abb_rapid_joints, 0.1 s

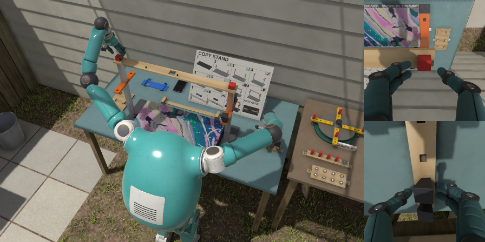R joints 99 68 -107 70 101 -59 22, 568 -435 753, 1 -13 -99, 100 -1 1, 50, tips 0 -34 146, 12 33 147, -12 33 147. L joints 151 91 -91 62 -79 115 90, 473 503 1270, 26 -1 -96, 6 100 0, 52, tips 0 35 146, 12 -35 147, -12 -34 147. Torso joints 425. Base. Camera -724 -465 2346, 59 29 -75, 39 -92 -4
T_ROB_R: MoveAbsJ [98.6,68.4,-107.0,70.1,100.9,-59.3,22.1], vmax, fine, tool0;
T_ROB_R: g_MoveTo 49.7;
T_ROB_R: Set_thumb [0.0,-33.9,145.5];
T_ROB_R: Set_index [11.5,33.2,146.9];
T_ROB_R: Set_middle [-11.5,32.6,146.6];
T_ROB_L: MoveAbsJ [150.8,91.3,-90.5,61.7,-79.4,114.9,90.1], vmax, fine, tool0;
T_ROB_L: g_MoveTo 52.4;
T_ROB_L: Set_thumb [0.0,35.2,145.6];
T_ROB_L: Set_index [11.5,-34.5,147.0];
T_ROB_L: Set_middle [-11.5,-34.2,147.1];
Set_torso [425.0];
Set_base [0.0,0.0,0.0];

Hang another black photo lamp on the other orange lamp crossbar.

T_ROB_R: g_MoveTo 48.1;
T_ROB_R: Set_thumb [0.0,-31.4,145.5];
T_ROB_R: Set_index [11.5,30.8,146.9];
T_ROB_R: Set_middle [-11.5,30.2,146.5];
T_ROB_L: g_MoveTo 52.5;
T_ROB_L: Set_thumb [0.0,35.6,145.5];
T_ROB_L: Set_index [11.5,-33.3,146.9];
T_ROB_L: Set_middle [-11.5,-34.3,147.0];
Set_base [0.1,0.0,0.0];
